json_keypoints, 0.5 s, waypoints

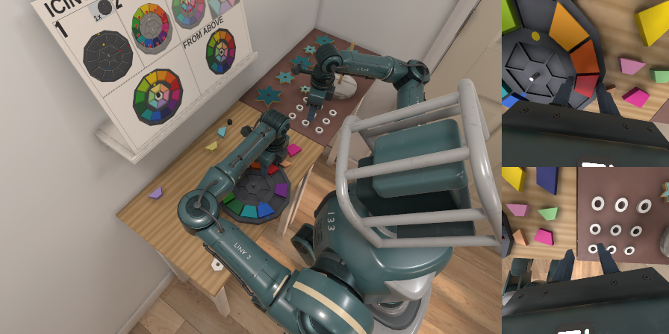R 354 -321 97, 1 1 -100, 28 -96 0, 43. L 365 -96 31, 0 -1 -100, -3 -100 1, 43. Base. Camera 123 359 819, 31 -45 -84, -80 -59 2
{"right": {"points": [352.8, -321.7, 217.0, 344.8, -290.4, 97.1, 362.7, -351.2, 96.8]}, "left": {"points": [365.0, -95.2, 150.7, 363.7, -127.5, 30.9, 365.7, -64.1, 30.5]}, "base": [0.0, 0.0, 0.000]}

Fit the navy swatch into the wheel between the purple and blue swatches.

{"right": {"points": [352.6, -322.0, 216.9, 344.6, -290.7, 97.1, 362.5, -351.5, 96.8]}, "left": {"points": [364.1, -77.0, 170.7, 362.9, -109.4, 50.9, 364.8, -46.1, 50.5]}, "base": [-0.6, -0.4, 0.000]}
